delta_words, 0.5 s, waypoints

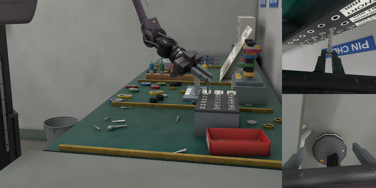R -489 307 808, 0 100 0, -99 0 -13, 110. L 233 243 1279, 65 45 -61, 75 -28 60, 13. Base. Camera 1311, 0 23 97, 100 1 0

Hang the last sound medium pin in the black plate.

R right 0 L right 50 up 1 away 28 tipnear 19 ccw 7 tipleft 6 close 13 B500500500
